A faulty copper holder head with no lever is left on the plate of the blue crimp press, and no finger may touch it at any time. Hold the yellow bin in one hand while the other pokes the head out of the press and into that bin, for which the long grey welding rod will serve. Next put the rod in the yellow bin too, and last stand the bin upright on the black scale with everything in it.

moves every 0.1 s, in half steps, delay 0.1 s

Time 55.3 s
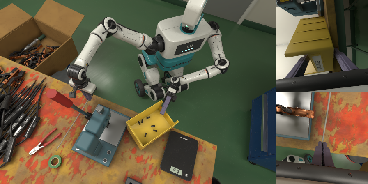C562 R448718349500600500408500539004e476646418 L553721324456500410500600500083e651695401

L500500500500500500460
L500500500500500500490
L500500500500500500490
L500500500500500500490
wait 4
L500488500
L500474500
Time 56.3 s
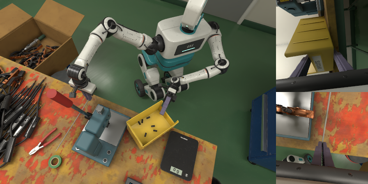C562 R448718349500600500408500539004e476646418 L553721324456500410500600500069e651695401

L500454500
L500442500
L501450499496500504500
L500464500
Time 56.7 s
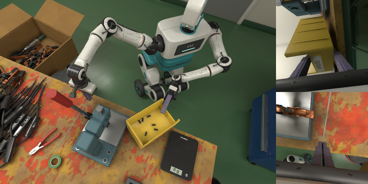C562 R448718349500600500408500539004e476646418 L553712324456502410501600502069e653688401

L500480500
L500492500496500502500
hold
hold
